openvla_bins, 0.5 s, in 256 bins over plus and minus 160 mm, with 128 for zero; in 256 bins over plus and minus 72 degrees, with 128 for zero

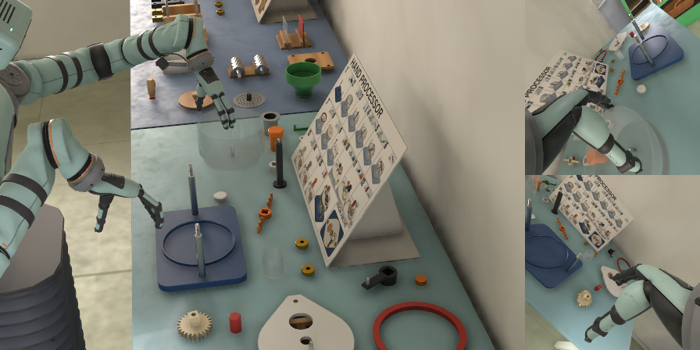R -228 82 1434, 4 84 55, 99 -12 11, 81, tips 13 -10 103, 18 89 104, 3 89 105. L -114 -134 1954, 4 84 54, -63 -40 66, 81, tips 13 16 100, 18 -95 101, 3 -95 102. Base. Camera 1082, -4 -84 -55

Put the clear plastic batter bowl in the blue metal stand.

128 128 128 128 128 128 255 128 128 128 128 128 128 128 128 128 152 119 156 129 128 128 255 128 128 128 128 128 128 128 128 128 128 128 128
